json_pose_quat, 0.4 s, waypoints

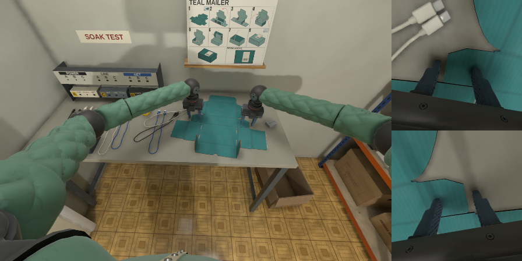R 886 -152 14, 0 6 -100, 1 -100 -6, 50. L 886 161 14, 0 -7 -100, 0 -100 7, 50. Base. Head 10 48. Camera 143 14 736, 65 12 -75, 18 -98 0
{"right": {"position": [0.886, -0.152, 0.014], "rotation": [0.032, -0.999, -0.003, 0.000], "gripper": 0.050}, "left": {"position": [0.886, 0.161, 0.014], "rotation": [0.035, 0.999, -0.002, 0.000], "gripper": 0.050}, "base": [0.000, 0.000, 0.000], "head": [0.183, 0.833]}

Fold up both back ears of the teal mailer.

{"right": {"position": [0.886, -0.138, 0.012], "rotation": [0.034, -0.999, -0.003, 0.000]}, "left": {"position": [0.887, 0.150, 0.013], "rotation": [0.038, 0.999, -0.002, 0.000]}}
